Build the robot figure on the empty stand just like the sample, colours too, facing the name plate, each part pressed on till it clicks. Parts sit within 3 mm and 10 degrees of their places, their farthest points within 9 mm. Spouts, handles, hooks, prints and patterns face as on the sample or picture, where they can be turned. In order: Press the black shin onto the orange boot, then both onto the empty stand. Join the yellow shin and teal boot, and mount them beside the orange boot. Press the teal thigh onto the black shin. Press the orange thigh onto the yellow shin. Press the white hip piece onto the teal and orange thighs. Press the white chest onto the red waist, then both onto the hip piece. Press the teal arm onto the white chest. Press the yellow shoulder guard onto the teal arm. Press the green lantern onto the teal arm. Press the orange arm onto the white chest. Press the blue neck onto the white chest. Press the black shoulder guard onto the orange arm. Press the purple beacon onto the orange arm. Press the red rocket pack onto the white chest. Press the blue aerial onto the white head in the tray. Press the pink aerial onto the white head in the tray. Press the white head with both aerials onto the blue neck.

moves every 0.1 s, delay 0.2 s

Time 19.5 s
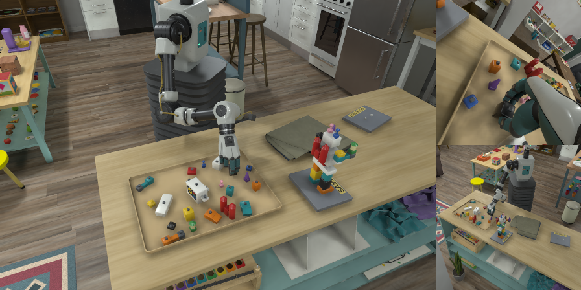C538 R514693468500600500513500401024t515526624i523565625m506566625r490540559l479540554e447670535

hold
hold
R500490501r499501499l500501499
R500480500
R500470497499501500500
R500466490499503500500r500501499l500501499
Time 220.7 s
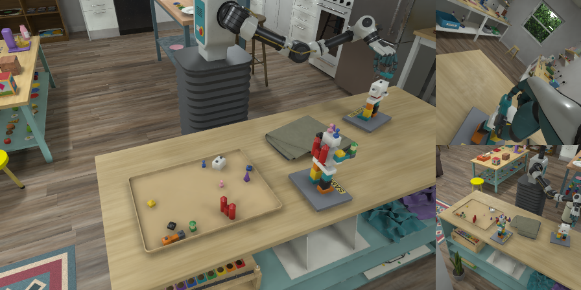C538 R692642576513598482559478422040t515510625i515586625m506545562r489542556l478542551e596629604

R491504496
R492506496501501499500
R496506499
R498506501
R499505501
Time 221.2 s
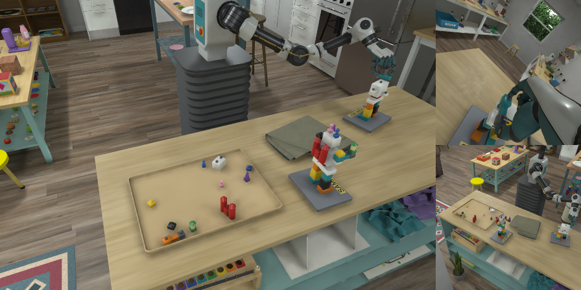C538 R690645574514598483558478421040t515510625i515586625m506545562r489542556l478542551e594633602

R499504501
R498504501
R498504501
R498503500
hold
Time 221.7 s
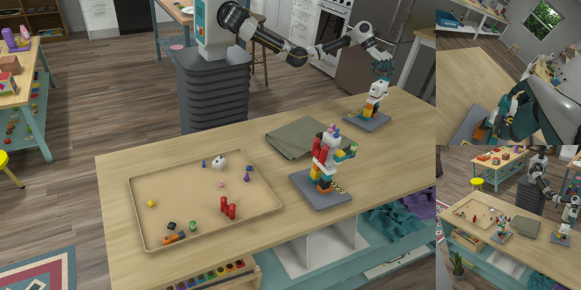C538 R690648575514598483558478421040t515510625i516586625m506545562r489542556l478542551e593634602

hold
hold
R498503501
R498508501
R497511501
R497514500
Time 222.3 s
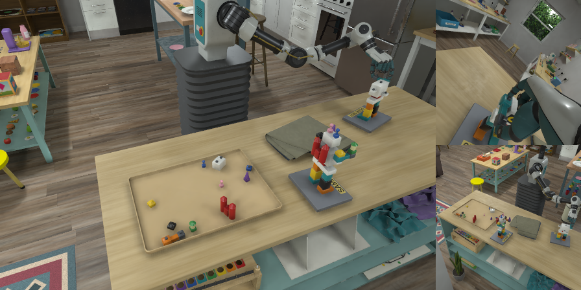C538 R690649575514597483558478421040t515511624i516586625m506545562r489542556l478542551e593635602

R498515500
R498515500
R498515500
hold
hold
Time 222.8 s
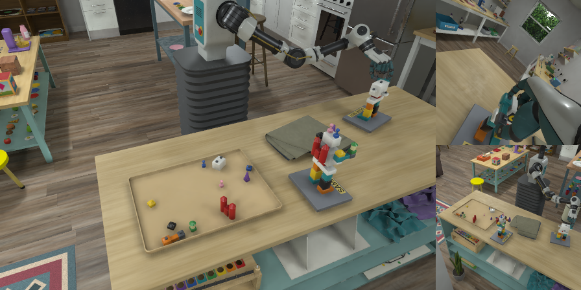C538 R690650575516597482557476422039t516512624i516588625m506545562r489542556l478542551e592636602

R498516500t501518498i501477499r500501500
R498518500
R498518500
R498519500
Rt500518498
hold
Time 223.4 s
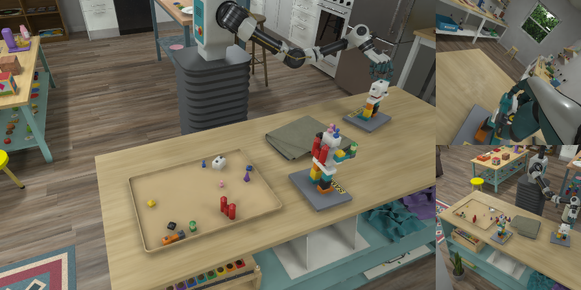C538 R690651575517597482557475422039t516513624i516589625m506545562r490543556l478542551e592636602

hold
R499511499
R499505498
R500500498
R499497499
